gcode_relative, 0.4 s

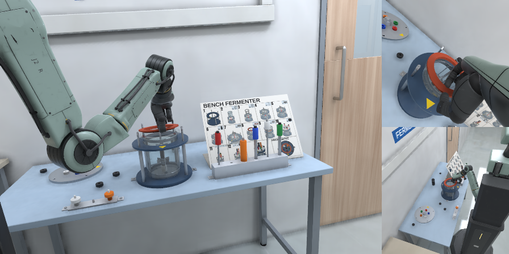R 374 365 203, 6 -4 -100, 0 100 -4, 5, tips 23 38 128, 25 70 130, 8 54 75, -13 51 67. Base. Camera 321 -535 439, 17 95 -24, 98 -20 -8

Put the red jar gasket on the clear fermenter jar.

G91 G1 X-0.4 Y4.6 Z-8.7 A0.4 B0.2 C0.0 S0.0
